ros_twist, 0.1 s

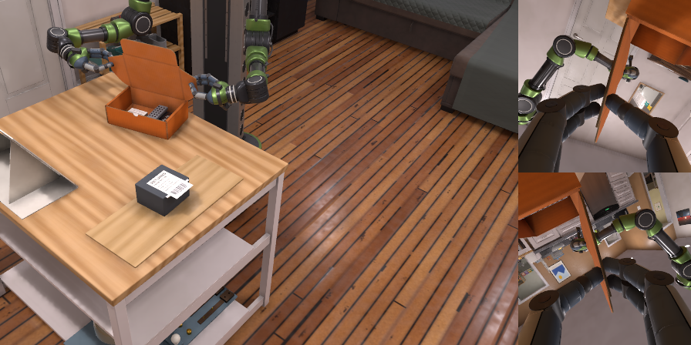R 486 -232 175, -15 99 -4, -93 -12 35, 0, tips 0 -9 144, 12 5 145, -12 8 147. L 525 109 174, -37 -93 -5, 88 -34 -34, 1, tips 0 9 146, 12 -7 147, -12 -11 146. Base. Camera 1998 660 1051, -76 -15 -63, -24 97 6

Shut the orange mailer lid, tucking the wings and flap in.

right_twist: {linear: {x: 0.054, y: 0.017, z: -0.013}, angular: {x: 0.03, y: -0.03, z: 0.13}}
right_gripper: {position: 0.000}
right_thumb: {thumb_x: 0.000, thumb_y: 0.000, thumb_z: 0.000}
right_index: {index_x: 0.000, index_y: 0.000, index_z: 0.000}
right_middle: {middle_x: 0.000, middle_y: 0.000, middle_z: 0.000}
left_twist: {linear: {x: 0.042, y: -0.020, z: -0.004}, angular: {x: -0.08, y: -0.08, z: -0.15}}
left_gripper: {position: 0.001}
left_thumb: {thumb_x: 0.000, thumb_y: -0.038, thumb_z: -0.032}
left_index: {index_x: 0.000, index_y: 0.030, index_z: -0.020}
left_middle: {middle_x: 0.000, middle_y: 0.031, middle_z: -0.021}
cmd_vel: {linear: {x: 0.000, y: 0.000}, angular: {z: 0.00}}
